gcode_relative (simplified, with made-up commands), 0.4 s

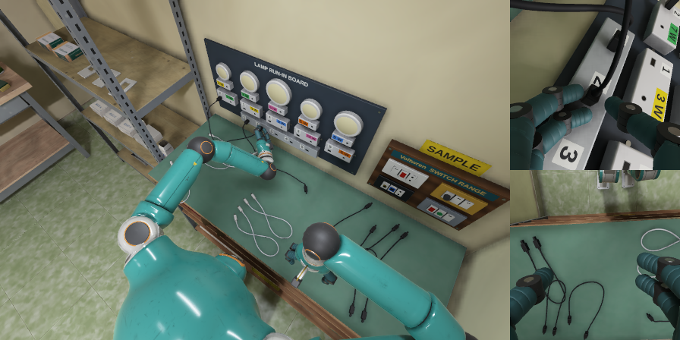R 283 -179 283, 0 0 -100, 0 100 0, 80, tips 0 -49 146, 12 47 146, -12 47 146. L 712 314 144, 73 69 -4, -29 35 89, 15, tips 0 18 145, 12 -19 147, -12 -10 144. Base. Camera 96 -203 1024, 40 38 -83, 61 -79 -7

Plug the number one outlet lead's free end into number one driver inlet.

T1 G91 G1 X0.0 Y0.0 Z0.0 A0.0 B0.0 C0.0 S80.0
T2 G91 G1 X-21.6 Y-18.1 Z1.2 A0.0 B0.0 C0.0 S32.0
T2 M100 (thumb) 0.0 1.6 0.3
T2 M100 (index) 0.0 -2.9 0.2
T2 M100 (middle) 0.0 -10.5 0.9
